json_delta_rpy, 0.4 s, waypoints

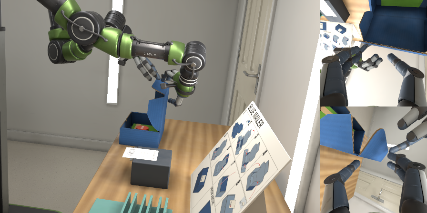R 653 -44 215, -45 80 -39, -33 26 91, 63, tips 0 -41 146, 12 40 147, -12 39 147. L 593 -34 258, 66 -28 -69, 18 96 -21, 63, tips 0 41 145, 12 -39 147, -12 -39 147. Base. Camera 722 -1307 503, -7 96 -27, 99 10 9

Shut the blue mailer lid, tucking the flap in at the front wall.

{"right": {"position": {"x": -5.9, "y": 12.6, "z": 0.3}, "rotation": {"roll": 0.2, "pitch": 0.3, "yaw": 0.2}, "thumb": {"thumb_x": 0.0, "thumb_y": 0.2, "thumb_z": 0.0}, "index": {"index_x": 0.0, "index_y": -0.6, "index_z": 0.0}, "middle": {"middle_x": 0.0, "middle_y": -0.3, "middle_z": 0.0}}, "left": {"position": {"x": 3.1, "y": -2.2, "z": -28.5}, "rotation": {"roll": -2.0, "pitch": 3.2, "yaw": -2.3}, "grip": 0.51, "thumb": {"thumb_x": 0.0, "thumb_y": 0.0, "thumb_z": 0.4}, "index": {"index_x": 0.0, "index_y": -0.3, "index_z": 0.0}, "middle": {"middle_x": 0.0, "middle_y": 0.2, "middle_z": -0.2}}, "base": {"forward": 0.1, "left": 0.0, "turn_left": 0.0}}
